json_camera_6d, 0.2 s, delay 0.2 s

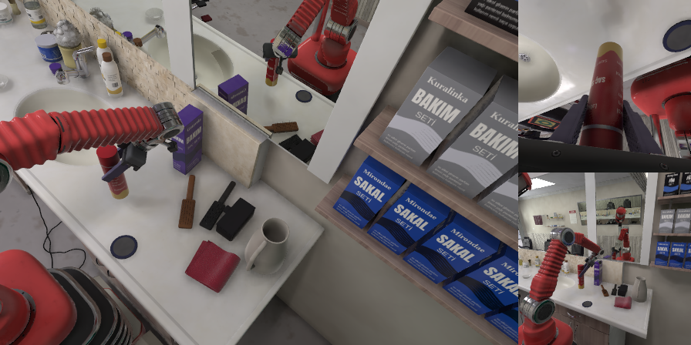R -449 -9 947, -75 45 47, 11 80 -59, 53. Camera 1853, 17 -60 -78
{"arm": {"position": [-0.449, -0.009, 0.947], "rotation": [0.648, 0.396, 0.650, 0.107, 0.798, -0.593], "gripper": 0.053}}

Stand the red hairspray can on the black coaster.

{"arm": {"position": [-0.423, 0.069, 0.889], "rotation": [0.630, 0.315, 0.710, 0.242, 0.790, -0.564], "gripper": 0.043}}
